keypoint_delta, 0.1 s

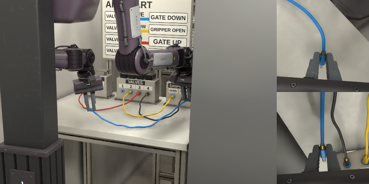R 216 400 1553, 19 93 31, -86 0 51, 13. L -185 413 1437, 10 99 13, -95 13 -27, 13. Base. Camera 478, 0 24 97, 100 -1 0

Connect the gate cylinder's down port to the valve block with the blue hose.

R495498500488500508509500495 L499500503513498507489501500 B500500500
